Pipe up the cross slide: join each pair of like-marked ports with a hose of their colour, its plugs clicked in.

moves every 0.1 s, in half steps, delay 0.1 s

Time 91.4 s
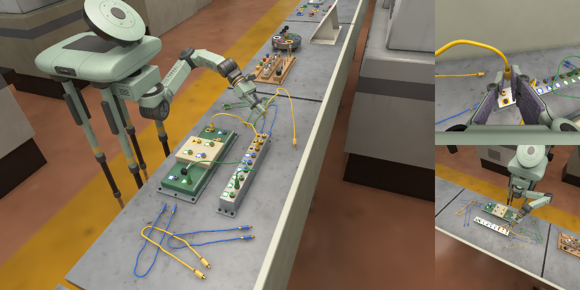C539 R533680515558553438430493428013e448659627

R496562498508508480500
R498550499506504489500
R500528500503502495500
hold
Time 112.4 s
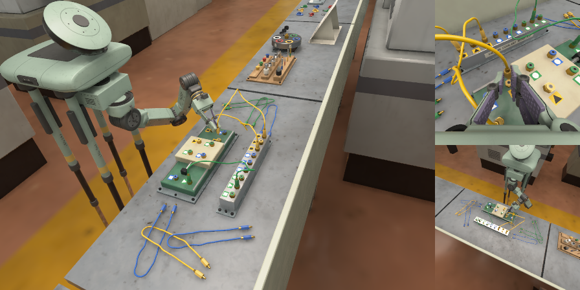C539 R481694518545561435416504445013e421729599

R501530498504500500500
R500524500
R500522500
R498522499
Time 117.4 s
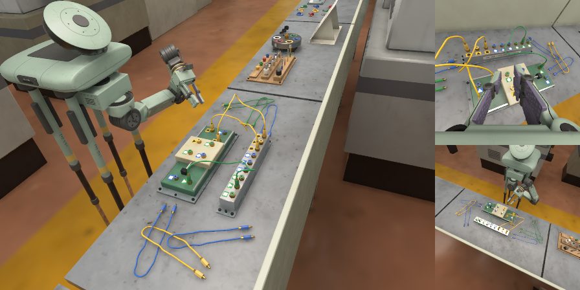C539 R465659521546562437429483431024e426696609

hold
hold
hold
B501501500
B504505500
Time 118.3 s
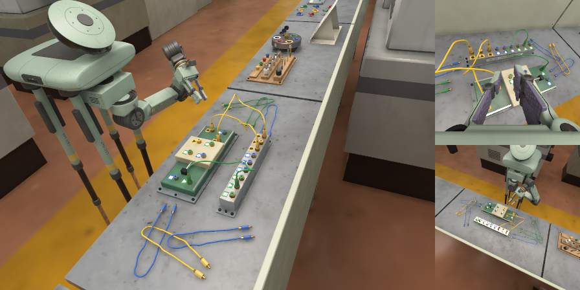C539 R472659525546562437429483431024e436696614

B530536501
B530535501
B527532501
B522526501
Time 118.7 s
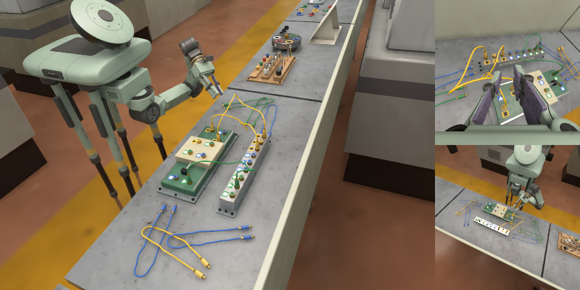C539 R488659533546562437430483431024e449696620

B514518500
B507509500
hold
hold
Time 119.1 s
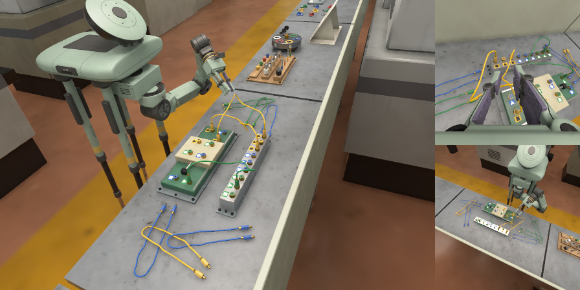C539 R499659538546562437430482431024e459696625

hold
hold
hold
hold
R506502505512508499500
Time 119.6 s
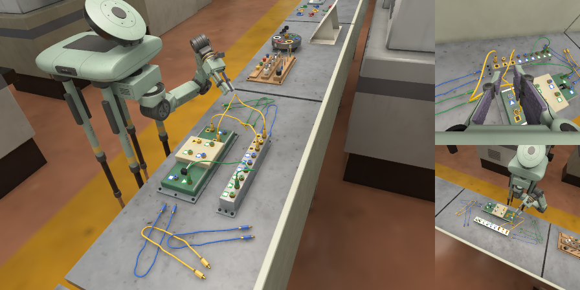C539 R498659538547562437430483431024e459696625

R514506512524516497500e496462507
R522512518530518498500e485448515
R531518527533520497500e480448517
R541524535530520498500e486460511
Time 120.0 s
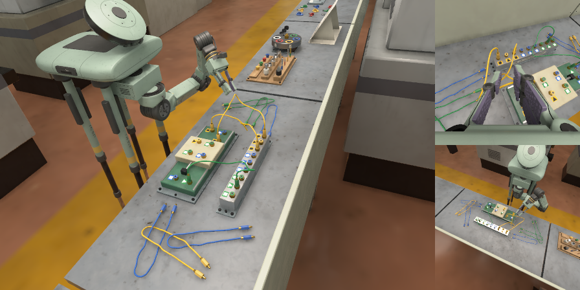C539 R502661541541572444422495437024e457687627

R550530542530522500500
R557536550528522499500e481468510
R565540556528522499496e469450516
R570542566527520500500e479458510
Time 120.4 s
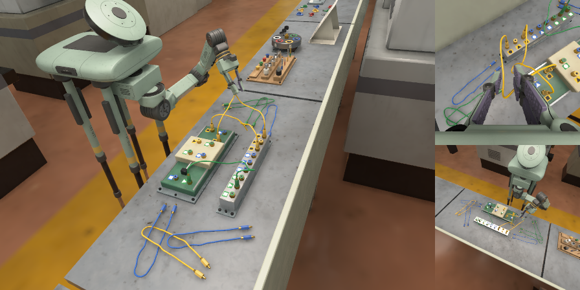C539 R513668550533583454413508452024e454680630

R572544565524520501500e489466503
R571546562521520502500e502476496
R571546564521520502500e509472491
R572548565521520502500e513472489
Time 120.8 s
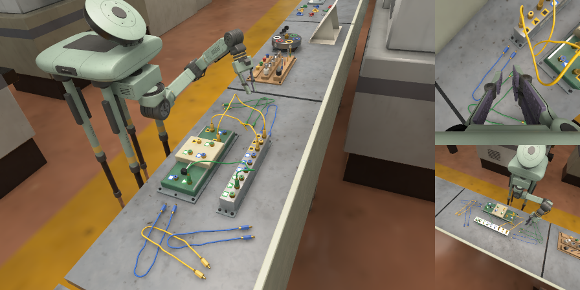C539 R526676562526589463407513466020e453675629

R571546562521520502500e519480485
R571548559521522502500
R572552560522524505500e538478470
R568552556522524505500e537470467
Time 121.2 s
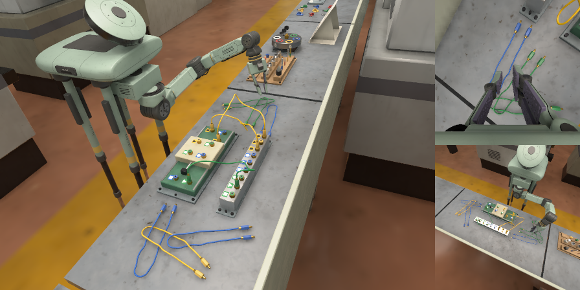C539 R542686576518595473402514483020e458671626

R562548550522526505500e542478463
R553546541523528508500
R546546533523528508500
R535544523522528509500
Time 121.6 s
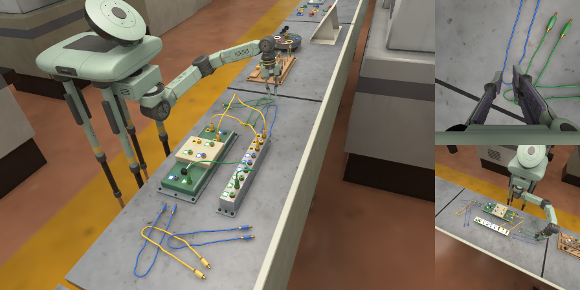C539 R555697587508599486401509505020e468666617

R527544517520526510500
R519546507514518507500
R512544504508510502500
R504526502504504500500
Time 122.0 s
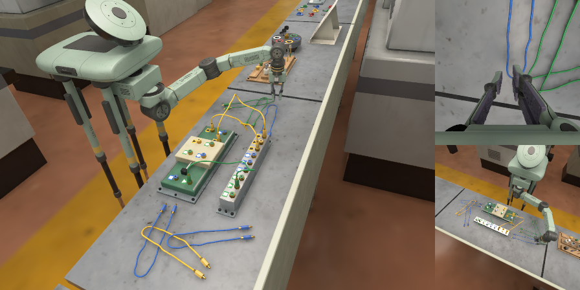C539 R561706591500600498403501523020e475667610

R500508500
hold
hold
hold
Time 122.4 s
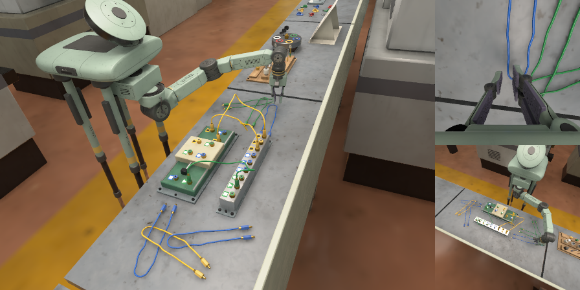C539 R561710591500600500403500525020e476669610

hold
hold
R498500499
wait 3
R500524500
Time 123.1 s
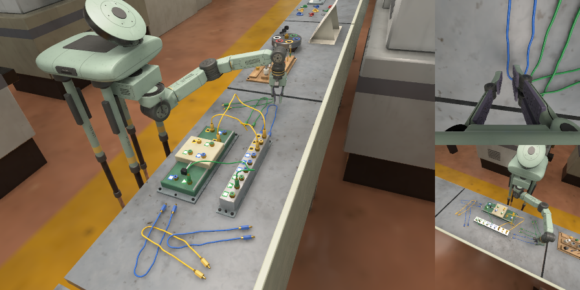C539 R561710591500600500403500525020e475669610

R500544500
R499548502
R500536500
R500522500
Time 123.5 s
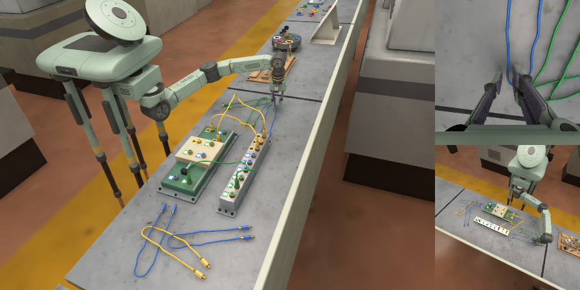C539 R561718592500600500403500525020e475672612

R500514500
R500506500
hold
R500502500500500500480
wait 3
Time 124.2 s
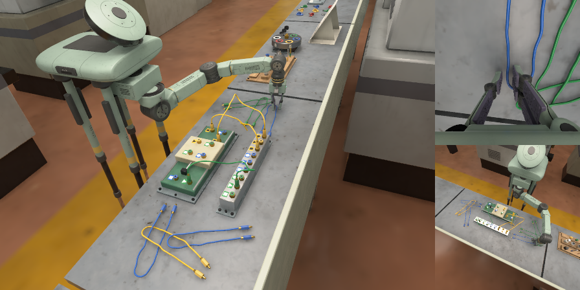C539 R561720592500600500403500525020e475674612

hold
hold
hold
hold
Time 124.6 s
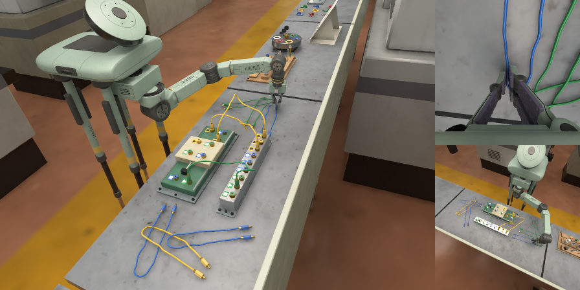C539 R561721592500600500403500525005e475674612

hold
hold
hold
hold
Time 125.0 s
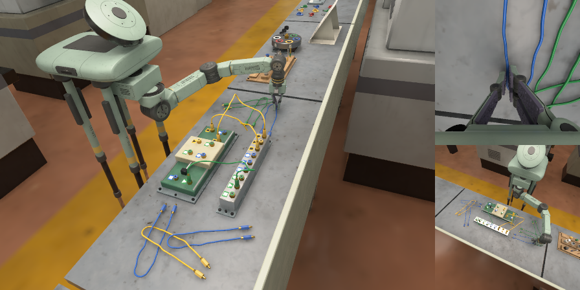C539 R561720592500600500403500525005e475674612

hold
hold
hold
R501484498
R499466497
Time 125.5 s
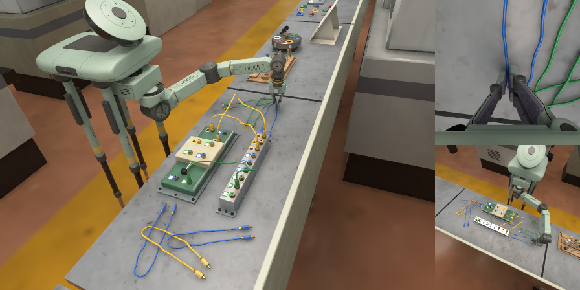C539 R561720592500600500403500525004e475673612

R499448493
R498436490
R497418485501500489500
R493406478505500478500
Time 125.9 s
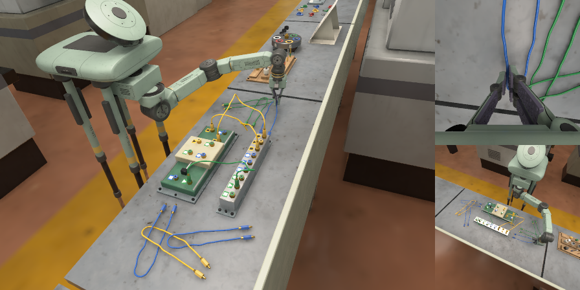C539 R561708590501600500403501525004e474667611

R491398475507500470500
R492398471506500467500
R492402471506500467500
R493402469506500467500e468466515
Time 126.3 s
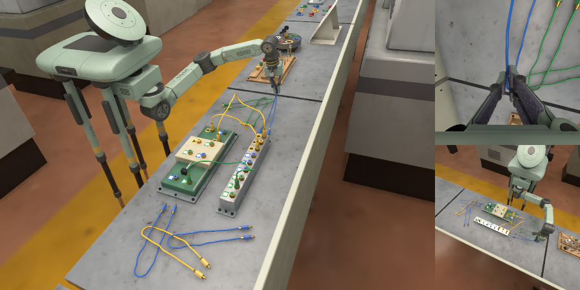C539 R559687584523597505406521525004e466657615

R492398469505500464500
R493400469502500465500
R493400469502502465500
R493402469502502465500
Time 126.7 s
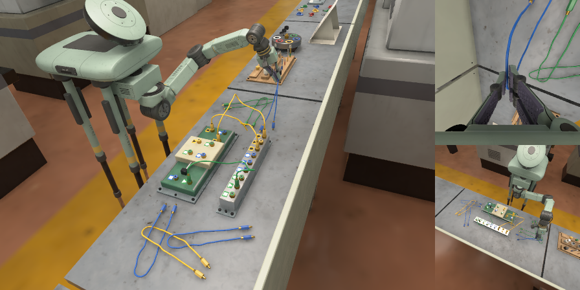C539 R557665578548588508414544527004e459649617

R493400469502502465500e485486503
R492402467501500464500e500500500
R496404460498500465500e500494496
R499410454496502469500e511494488
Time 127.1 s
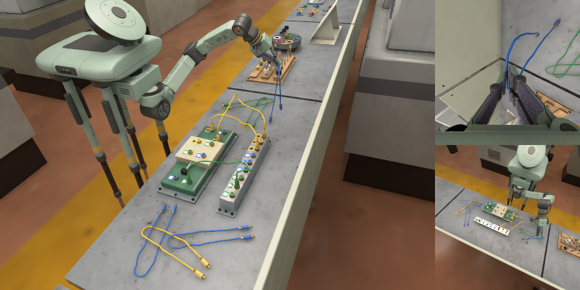C539 R556646572566575509427562528004e458647618

R501426451494502481500e531498475
R503450454492502494500e532492469
R504472471e518490478
R500492491
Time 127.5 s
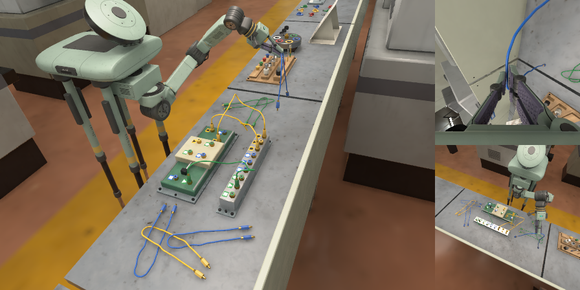C539 R556631562576564505437573526004e462645613

hold
hold
hold
hold
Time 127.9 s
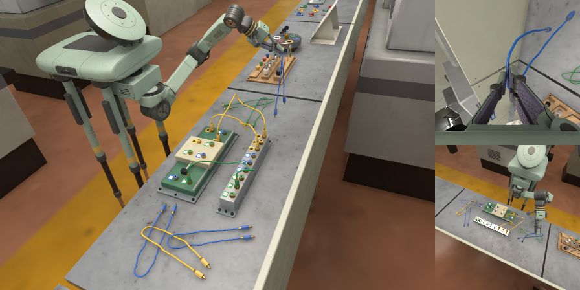C539 R556629561576564504437573525004e462645612

hold
hold
hold
hold
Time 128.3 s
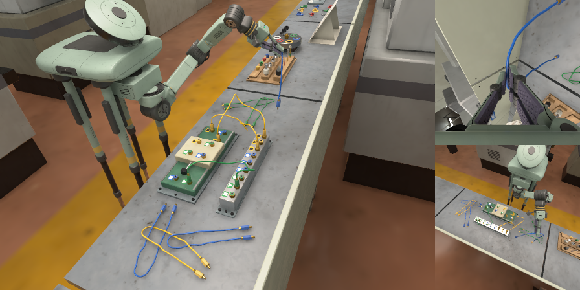C539 R556630561576564504437573525004e462645612

hold
hold
hold
hold
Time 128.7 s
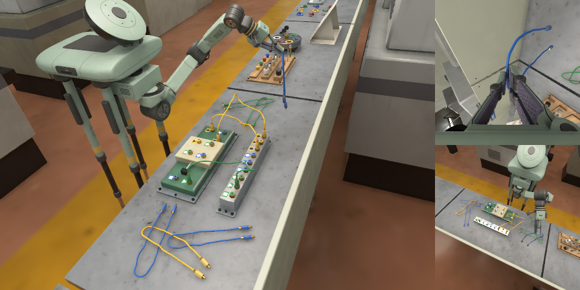C539 R556630560576564504437573525004e462645612

hold
hold
hold
hold
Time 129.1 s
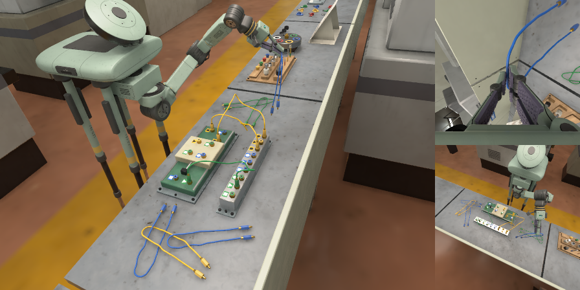C539 R556630560576564504437573525004e462645612

hold
hold
hold
hold
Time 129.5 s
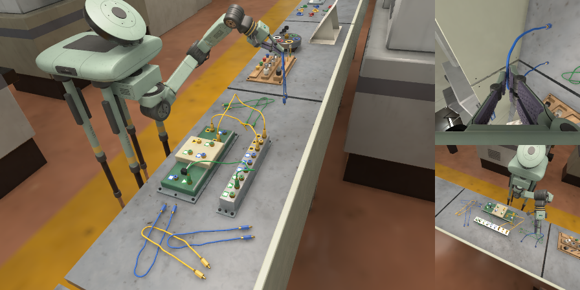C539 R556630561576564504437573525004e462645612

hold
hold
hold
hold
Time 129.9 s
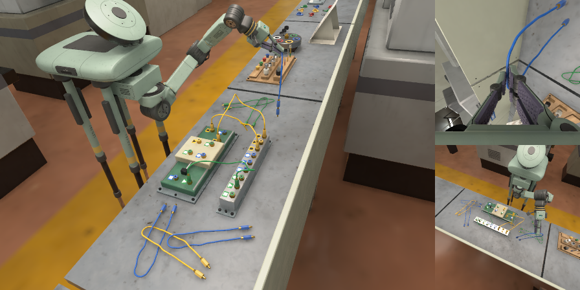C539 R556630560576564504437573525004e462645612

hold
hold
hold
hold
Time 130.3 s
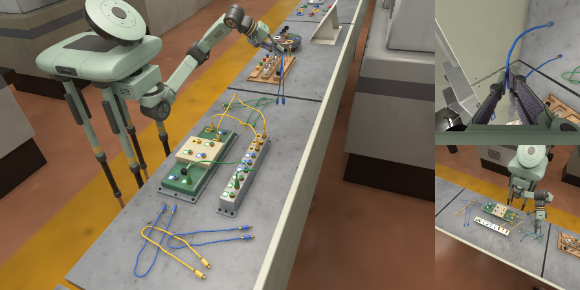C539 R556630561576564504437573525004e462645612

hold
hold
hold
hold
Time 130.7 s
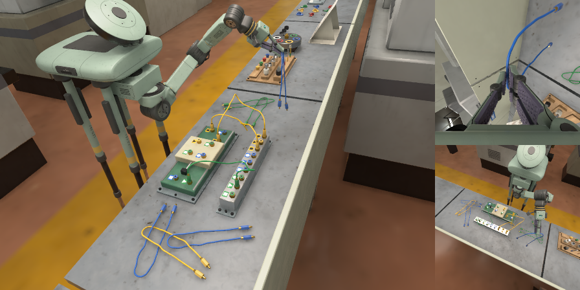C539 R556630560576564504437573525004e462645612

hold
hold
hold
hold
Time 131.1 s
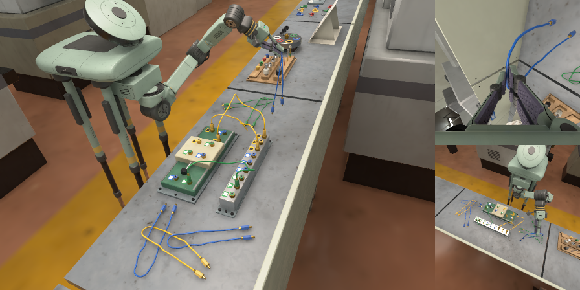C539 R556630560576564504437573525004e462645612

hold
hold
hold
hold
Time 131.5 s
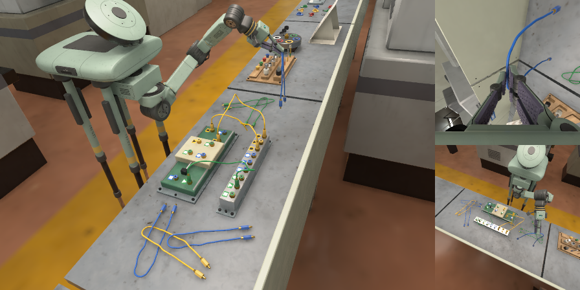C539 R556630561576564504437573525004e462645612

hold
hold
hold
hold
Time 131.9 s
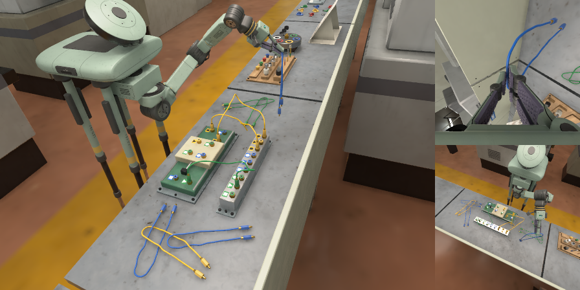C539 R556630560576564504437573525004e462645612

hold
hold
hold
hold
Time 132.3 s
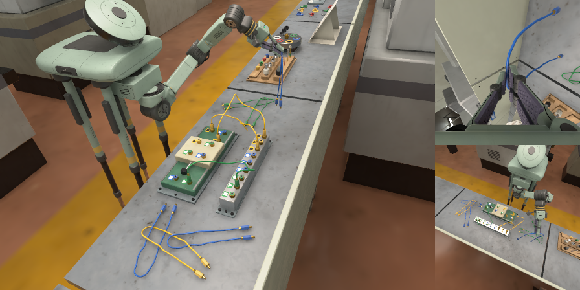C539 R556630560576564504437573525004e462645612

hold
hold
hold
hold
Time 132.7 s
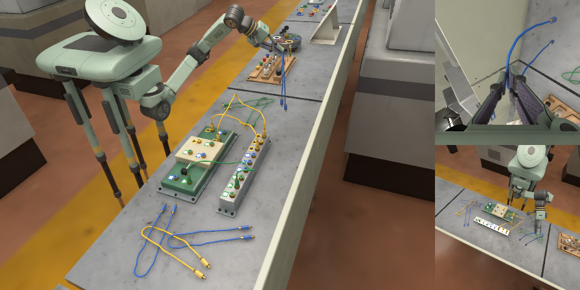C539 R556630560576564504437573525004e462645612

hold
hold
hold
hold
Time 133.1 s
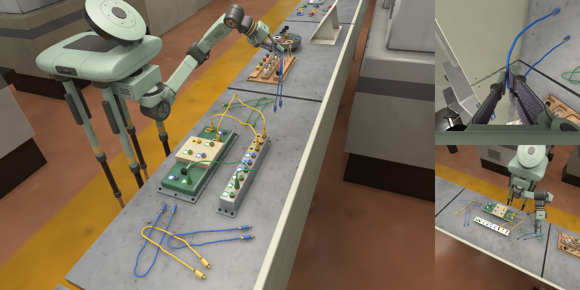C539 R556630560576564504437573525004e462645612

hold
hold
hold
hold
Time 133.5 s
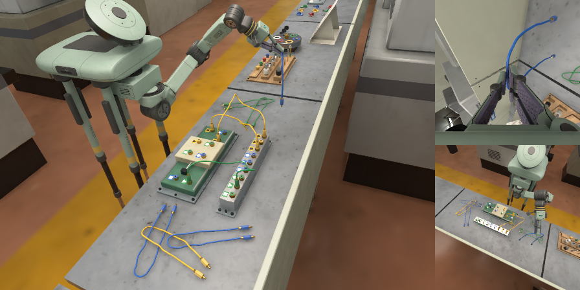C539 R556630561576564504437573525004e462645612

hold
hold
hold
hold
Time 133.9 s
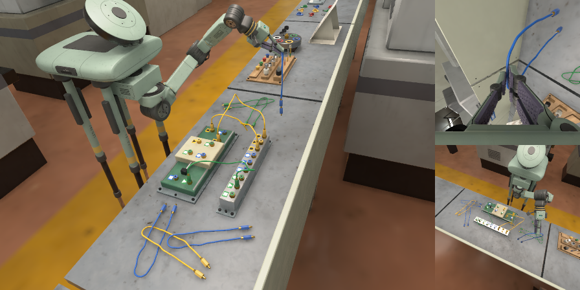C539 R556630560576564504437573525004e462645612

hold
hold
hold
hold
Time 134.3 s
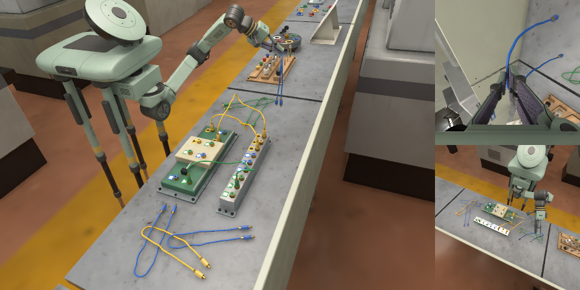C539 R556630561576564504437573525004e462645612

hold
hold
hold
hold
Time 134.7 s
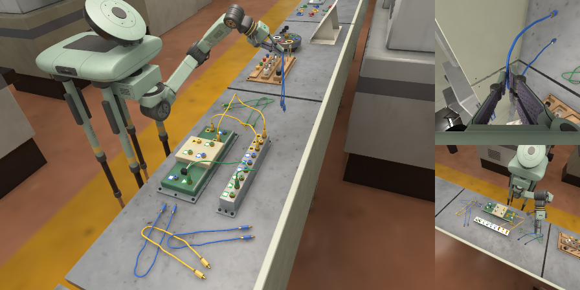C539 R556630560576564504437573525004e462645612

hold
hold
hold
hold
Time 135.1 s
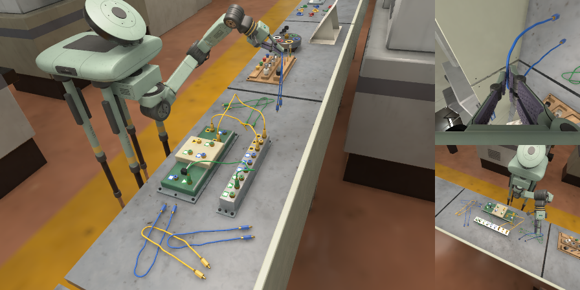C539 R556630560576564504437573525004e462645612

hold
hold
hold
hold
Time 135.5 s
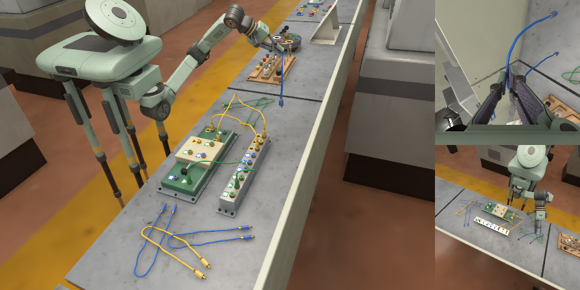C539 R556630560576564504437573525004e462645612

hold
hold
hold
hold
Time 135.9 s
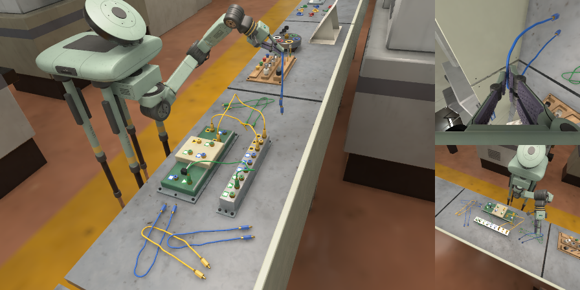C539 R556630560576564504437573525004e462645612

hold
hold
hold
hold
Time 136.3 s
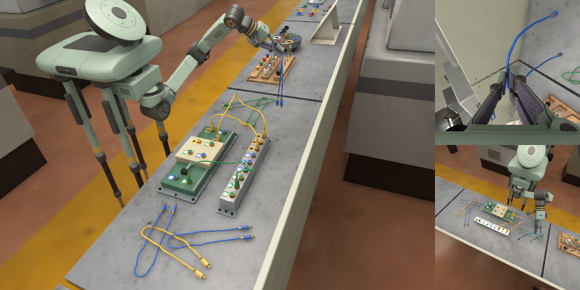C539 R556630561576564504437573525004e462645612

hold
hold
hold
hold
